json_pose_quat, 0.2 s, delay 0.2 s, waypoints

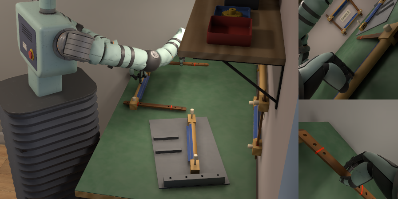R 651 -56 86, 0 0 -100, 65 76 0, 17, tips 12 25 104, 20 54 105, 5 55 105. L 424 -48 41, 16 -21 -96, -61 75 -26, 0, tips 18 -36 68, 15 -38 104, 5 -37 63. Base. Camera -465 -1657 1084, 43 73 -53, 86 -51 -1
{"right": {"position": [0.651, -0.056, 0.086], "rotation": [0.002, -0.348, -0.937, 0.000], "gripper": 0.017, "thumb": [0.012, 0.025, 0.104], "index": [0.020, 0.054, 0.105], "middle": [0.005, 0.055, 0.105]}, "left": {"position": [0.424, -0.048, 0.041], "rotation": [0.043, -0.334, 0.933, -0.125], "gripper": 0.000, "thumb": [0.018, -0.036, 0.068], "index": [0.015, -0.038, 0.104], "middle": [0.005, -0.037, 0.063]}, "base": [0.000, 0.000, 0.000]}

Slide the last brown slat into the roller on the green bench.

{"right": {"position": [0.653, -0.056, 0.046], "rotation": [0.001, -0.366, -0.931, -0.002], "gripper": 0.003, "thumb": [0.015, 0.045, 0.096], "index": [0.019, 0.044, 0.102], "middle": [0.005, 0.046, 0.101]}, "left": {"position": [0.423, -0.048, 0.040], "rotation": [0.044, -0.334, 0.933, -0.124], "thumb": [0.018, -0.038, 0.068], "index": [0.015, -0.040, 0.104], "middle": [0.005, -0.036, 0.063]}, "base": [0.001, 0.000, 0.000]}
